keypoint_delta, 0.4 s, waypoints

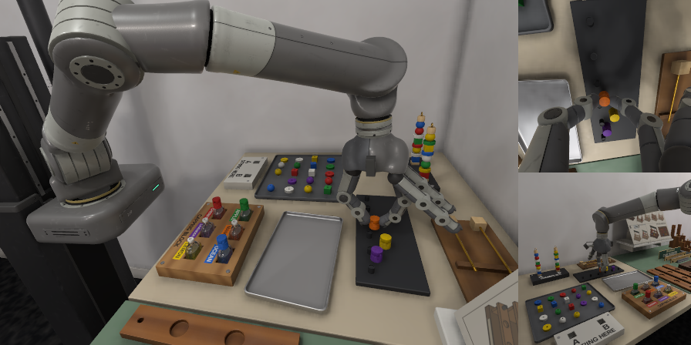R 196 344 466, 7 100 -3, 90 -8 -42, 13, tips 0 -20 175, 30 125 157, 0 17 178, -30 126 156. Base. Camera 391, -5 43 90, 99 11 0

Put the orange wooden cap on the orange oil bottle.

R453467497510499495490502524t500517493i500500500m500473487r500500500 B500500500
